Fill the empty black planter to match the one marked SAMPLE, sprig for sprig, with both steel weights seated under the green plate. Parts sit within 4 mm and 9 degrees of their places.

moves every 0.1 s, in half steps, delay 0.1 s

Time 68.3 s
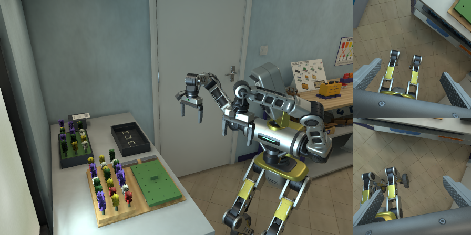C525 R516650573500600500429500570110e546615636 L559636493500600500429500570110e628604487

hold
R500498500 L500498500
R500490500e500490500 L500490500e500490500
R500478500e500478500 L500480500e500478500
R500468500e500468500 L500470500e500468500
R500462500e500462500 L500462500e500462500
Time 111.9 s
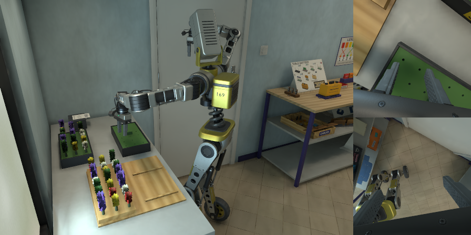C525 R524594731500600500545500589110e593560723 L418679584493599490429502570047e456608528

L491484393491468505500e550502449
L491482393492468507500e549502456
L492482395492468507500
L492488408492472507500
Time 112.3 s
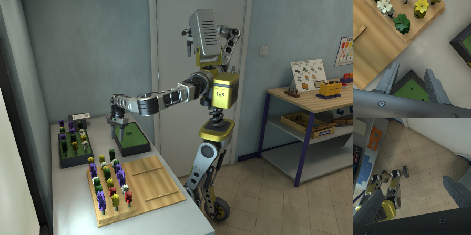C525 R524594731500600500545500589110e593560723 L416675560491598482414501550047e467608516

L494496432493480504500
L497502461496488501500
L499502485498494501500
hold
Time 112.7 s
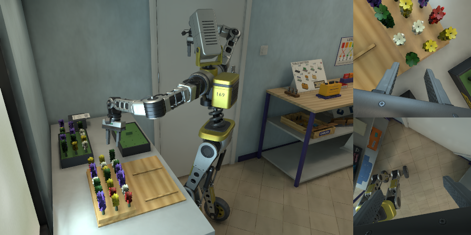C525 R524594731500600500545500589110e593560723 L415674545491597476407500536047e473608512

hold
L500500500
hold
L499514496
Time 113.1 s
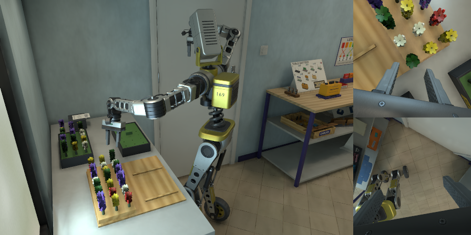C525 R524594731500600500545500589110e593560723 L415674544491597476406500535047e473608512

L495538491500502500500
L494554487
L495558485
L496554487
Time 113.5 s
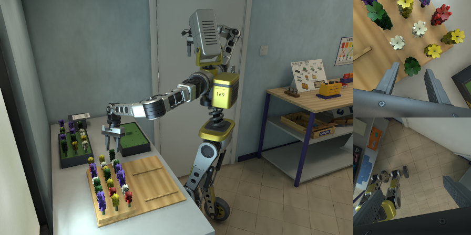C525 R524594731500600500545500589110e593560723 L414683542491597476407500536047e473609512

L496546489
L497530492
L499514496
hold
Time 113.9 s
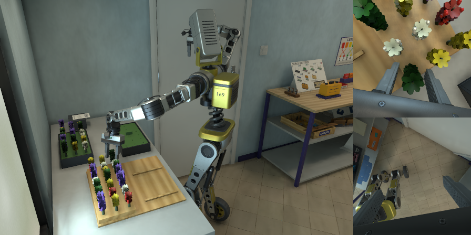C525 R524594731500600500545500589110e593560723 L413691540491597476407500536047e471610513

hold
L500500500500500500460
L500500500500500500460
L500500500500500500460
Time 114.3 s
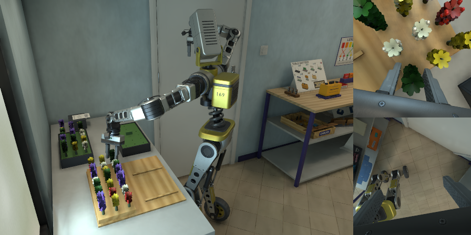C525 R524594731500600500545500589110e593560723 L413691540491597476407500536028e471610513

hold
L500482500
L500450500
L503422509
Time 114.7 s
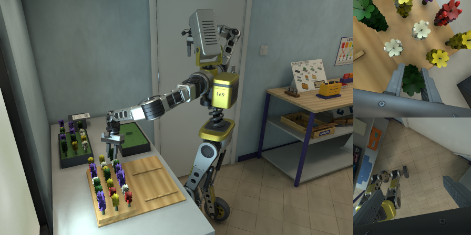C525 R524594731500600500545500589110e593560723 L413689540491597476407500536028e471610513

L507410527
L511420551
L517442575
Re499500498 L520462592e460486530
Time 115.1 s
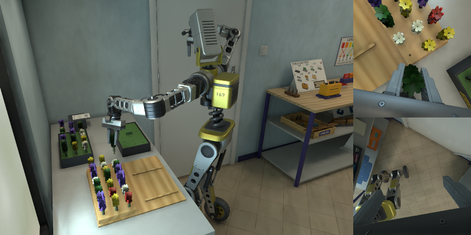C525 R525594731500600500545500589110e593560723 L415671548490597476407500536028e473608512

L521476601
L522484602
L524490604
L520506590
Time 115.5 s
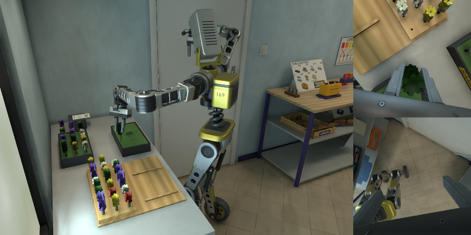C525 R525594731500600500545500589110e593560723 L420666570491596475407500536028e463605520

L515538564
L510558535
L503558514e490512514
L499540503e496504506
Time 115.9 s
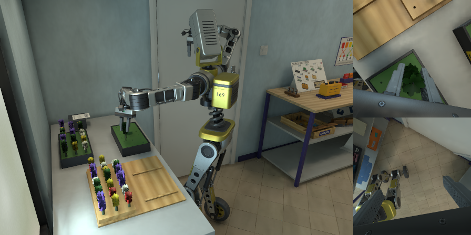C525 R524594731500600500545500589110e593560723 L423674583491597475407500536028e454606530

L500518500
hold
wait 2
L498502501
L498506501
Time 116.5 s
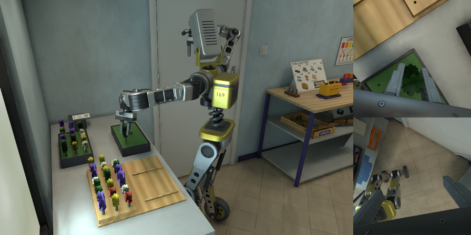C525 R524594731500600500545500589110e593560723 L423678583491597476407500536028e454607531

L500510500
L500512500
L500512500
L500512500
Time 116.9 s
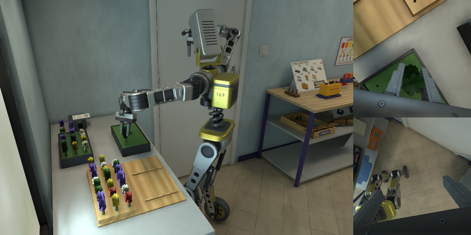C525 R525594731500600500545500589110e593560723 L423680583491597476407500536028e453608531

L500510500
L500510500
L500512500
L500512500
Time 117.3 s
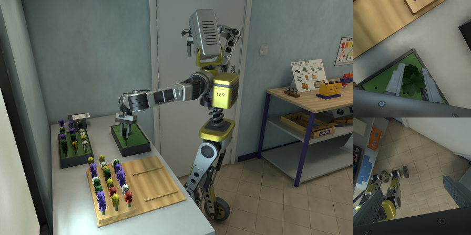C525 R525594731500600500545500589110e593560723 L423682583491597476407500536028e453609532

L500512500
L500512500
L500508500
hold
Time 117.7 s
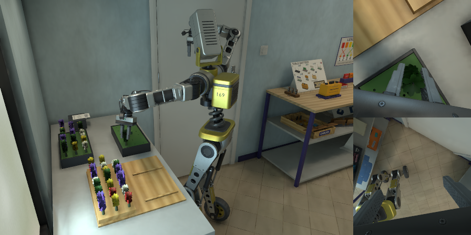C525 R525594731500600500545500589110e593560723 L423685583491597476407500536028e453610532

hold
L500500500500500500516
hold
hold
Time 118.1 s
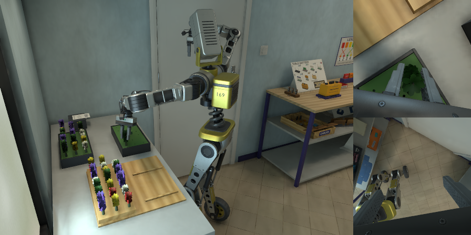C525 R525594731500600500545500589110e593560723 L423685583491597476407500536043e453610532

hold
L500496500
L499470498
L497444491500500500504
L483446463
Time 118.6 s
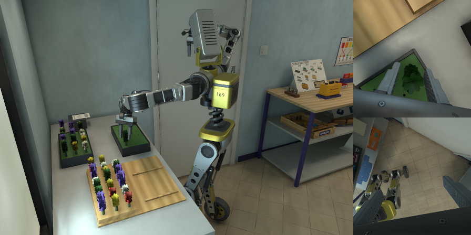C525 R524594731500600500545500589110e593560723 L423683583491597476407500536044e453609532

L469462434
L461480416
L457492409
L458496407
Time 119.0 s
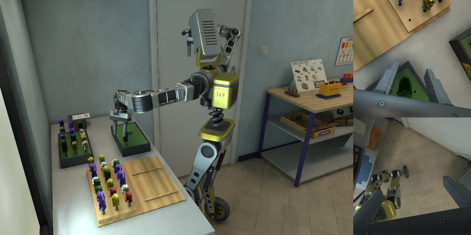C525 R524594731500600500545500589110e593560723 L417674570491597476407500536048e460607523

L458496407
L457498409
L461498414
L469502434
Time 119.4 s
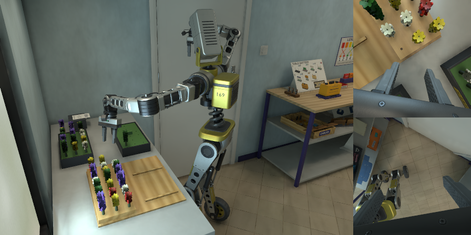C525 R525594731500600500545500589110e593560723 L407673549491597476407500536048e466608517

L481506456
L491506480
hold
L500500500
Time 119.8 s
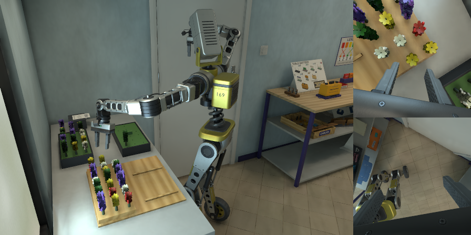C525 R524594731500600500545500589110e593560723 L402674539491597476407500536048e468608515

hold
L500504500
L498524494
L494548489
L493558485e490502508
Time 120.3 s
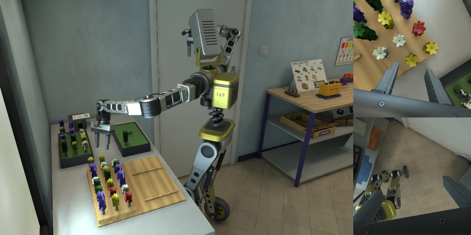C525 R525594731500600500545500589110e593560723 L402676538491597476407500536048e468609516

L495558485e489502506
L496550487e492504507
L497538491
L498522494
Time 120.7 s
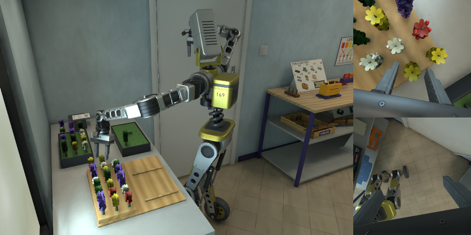C525 R525595731500600500545500589110e593560723 L401689535491597476407500536048e466610518

hold
hold
L501500502500500500460
L500500500500500500460
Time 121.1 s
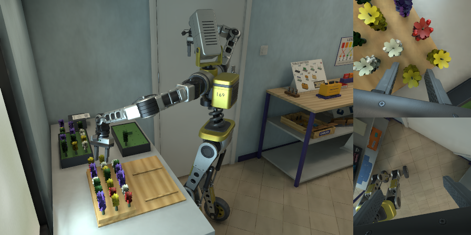C525 R525594731500600500545500589110e593560723 L401691535491597476407500536048e465610518

L500500500500500500468
hold
L500494500
L500464500
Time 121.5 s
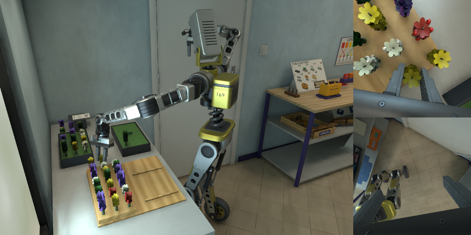C525 R525594731500600500545500589110e593560723 L401691535491597476407500536028e465610518

L501432502
L505410509
L513404521
L528418545
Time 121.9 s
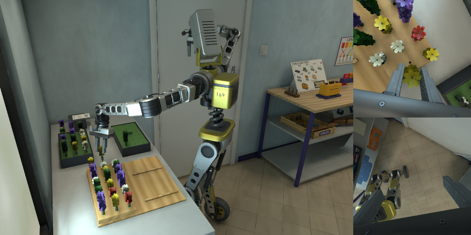C525 R525594731500600500545500589110e593560723 L401676536490597476407500536028e468608515

L544442568
L551466584
L556482591
L558490592
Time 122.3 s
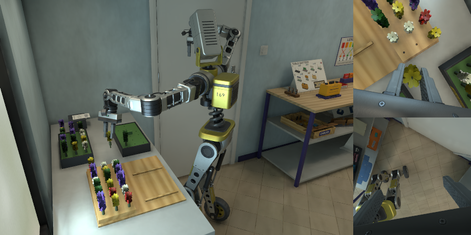C525 R525594731500600500545500589110e593560723 L411664551490596476407499536028e469607515

L558492592e474488523
L558492592e468484530
L557494593
L556500591
